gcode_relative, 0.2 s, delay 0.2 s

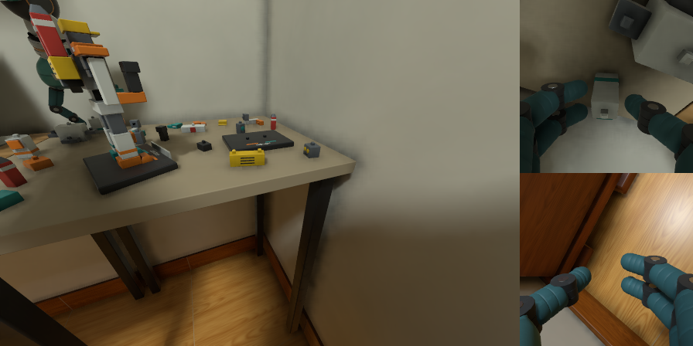R -127 -243 275, -62 -1 -78, 52 74 -42, 25, tips 0 -22 145, 12 21 147, -12 21 147. L 675 419 815, 29 19 -94, -62 78 -3, 32, tips 0 25 145, 12 -24 146, -12 -24 146. Base. Head -3 29. Camera 184 -4 918, 87 -4 -49, -4 -100 0

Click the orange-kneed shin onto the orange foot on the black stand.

T1 G91 G1 X0.0 Y0.0 Z0.0 A0.0 B0.0 C0.0 S25.7
T2 G91 G1 X-29.2 Y2.5 Z17.0 A-1.6 B4.0 C-3.8 S31.9
